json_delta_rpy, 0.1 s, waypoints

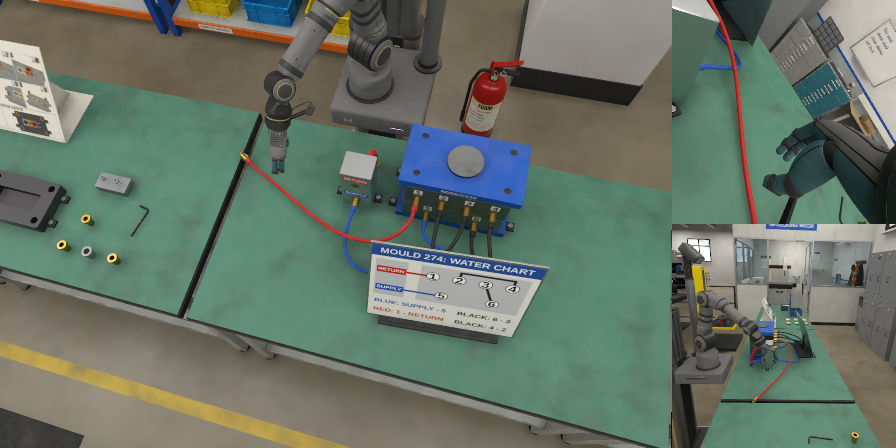R 446 -149 134, -4 -11 -99, 99 10 -5, 30, tips 13 18 105, 18 60 105, 3 61 105. Base. Camera 1055 246 1268, -38 -17 -91, -26 96 -7

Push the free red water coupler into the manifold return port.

{"arm": {"position": {"x": -28.4, "y": -89.4, "z": -34.7}, "rotation": {"roll": -5.4, "pitch": -2.2, "yaw": -19.3}, "grip": 0.36, "thumb": {"thumb_x": 0.1, "thumb_y": -0.1, "thumb_z": 0.0}, "index": {"index_x": 0.0, "index_y": 0.1, "index_z": 0.0}, "middle": {"middle_x": 0.0, "middle_y": -0.6, "middle_z": 0.0}}, "base": {"forward": 0.0, "left": -0.9, "turn_left": 0.0}}
